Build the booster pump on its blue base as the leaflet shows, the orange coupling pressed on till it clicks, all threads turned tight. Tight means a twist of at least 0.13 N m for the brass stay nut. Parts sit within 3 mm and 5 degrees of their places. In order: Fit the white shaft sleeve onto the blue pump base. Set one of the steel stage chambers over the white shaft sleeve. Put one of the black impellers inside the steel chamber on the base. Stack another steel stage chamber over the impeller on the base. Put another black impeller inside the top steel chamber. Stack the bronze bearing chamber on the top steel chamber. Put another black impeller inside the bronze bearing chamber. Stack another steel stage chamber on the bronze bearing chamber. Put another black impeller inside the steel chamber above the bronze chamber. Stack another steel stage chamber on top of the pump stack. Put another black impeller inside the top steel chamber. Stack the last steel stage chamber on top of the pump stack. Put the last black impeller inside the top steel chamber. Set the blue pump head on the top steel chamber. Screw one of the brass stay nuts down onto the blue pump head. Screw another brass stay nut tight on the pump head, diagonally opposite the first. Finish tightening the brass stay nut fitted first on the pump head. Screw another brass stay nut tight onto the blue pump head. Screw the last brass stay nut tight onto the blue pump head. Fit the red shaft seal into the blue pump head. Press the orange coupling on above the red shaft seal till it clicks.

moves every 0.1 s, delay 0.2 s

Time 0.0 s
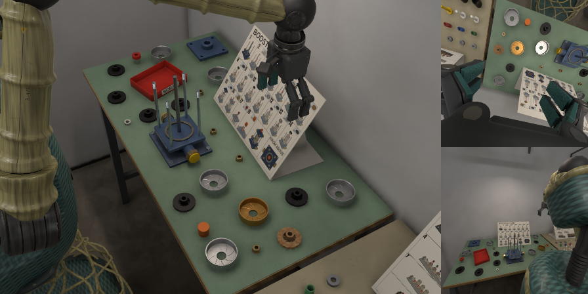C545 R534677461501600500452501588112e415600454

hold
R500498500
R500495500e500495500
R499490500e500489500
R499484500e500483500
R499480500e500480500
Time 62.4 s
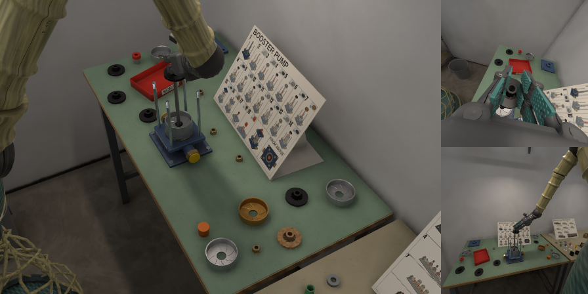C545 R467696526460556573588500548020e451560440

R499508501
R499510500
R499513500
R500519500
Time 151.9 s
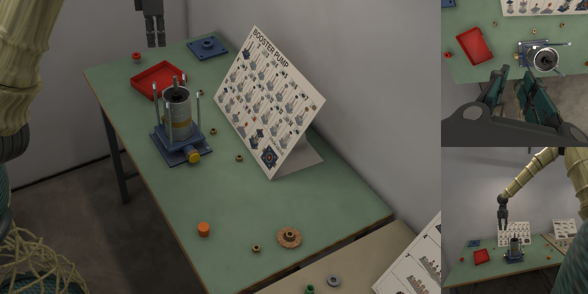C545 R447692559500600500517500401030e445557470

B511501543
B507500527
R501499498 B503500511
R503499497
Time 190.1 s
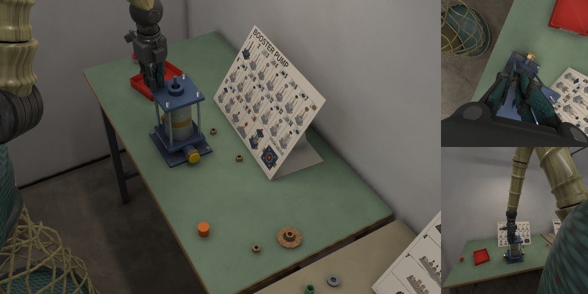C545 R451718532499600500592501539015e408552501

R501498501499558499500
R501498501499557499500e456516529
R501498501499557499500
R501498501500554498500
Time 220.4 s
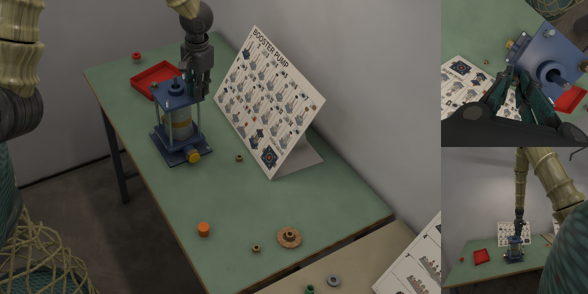C545 R483718522499600500453500588016e418560511

R501499501499556499500e467523540
R502498501499556499500
R502498501499556499500e468529538
R502498501499556498500
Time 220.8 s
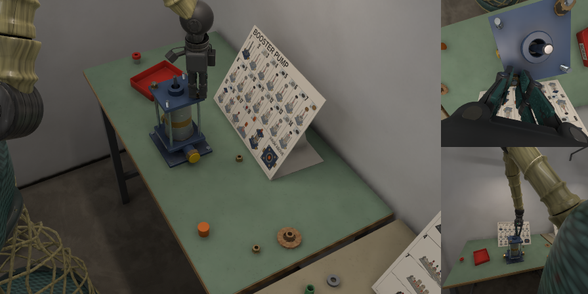C545 R483718522499600500523500597016e405569526

R502498501499556498500e472530532
R502498501500556499500e476530529
R502498501500556499500
R502498501499556499500
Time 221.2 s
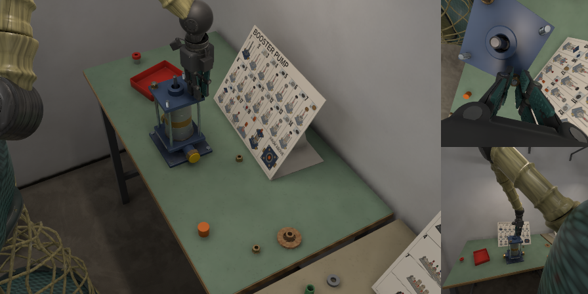C545 R483718522499600500588501548015e394582540

R502498502499556499500e482528522
R502498502500556499500
R502499502500556499500e485526517
R502499501500555499500
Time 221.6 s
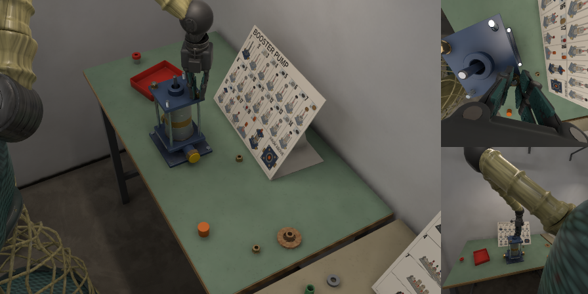C545 R483718522499600500595501468015e388593548

R502499502500554499500e488524514
R502499502500554499500
R502499502500553499500e491521511
R502499502500537499505
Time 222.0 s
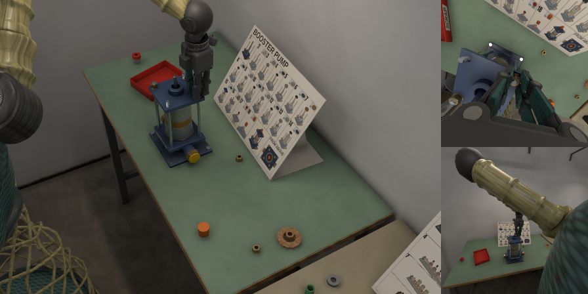C545 R483718522499600500544500410016e383603554

R502500502500516499500
hold
hold
hold
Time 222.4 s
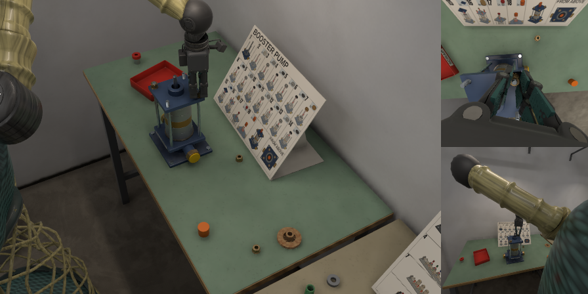C545 R483718522500600499514499401017e381606556

hold
R502500502501502499513
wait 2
R500500499500500500500
hold
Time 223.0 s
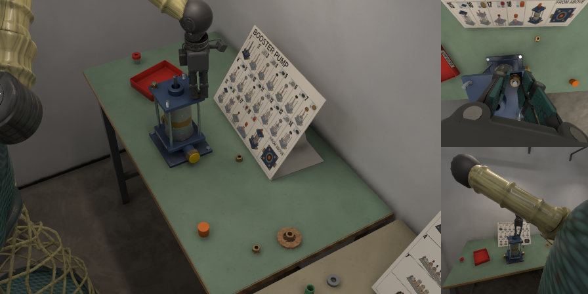C545 R484718523500600500513500401030e381606556

hold
hold
R500486500
R499473500500497500500e490488493
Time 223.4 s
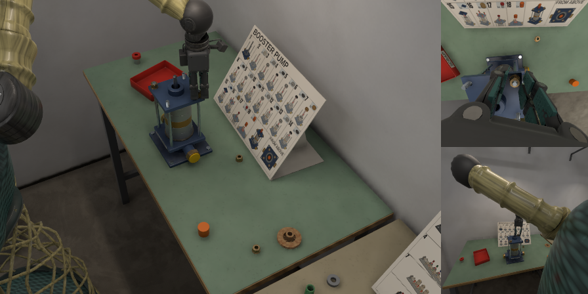C545 R484718523500600500513500401030e381606556

R496473500500488500500e488486492
R494482501500477500500e492484491
R494487502500468500500e494480488
R493488503500462500500e494477485
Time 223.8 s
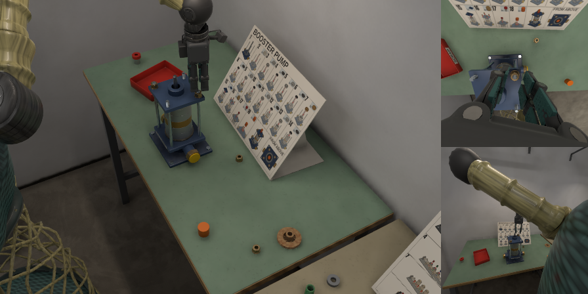C545 R483709523500600500525500403030e377600552

R491486502500457500500e493475483
R490485502500455500500e493474481
R491487502500459500500e499466474
R493489502500465500500e505460469
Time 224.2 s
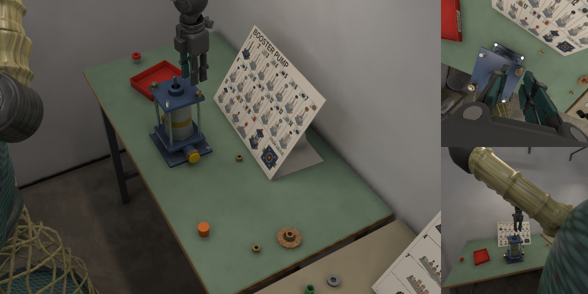C545 R480703524500600500574500433030e374590545

R494490501500468500500e506463470
R493490501499468501500e510462465
R493490502499468500500e509465466
R493489502500467500500e505472470
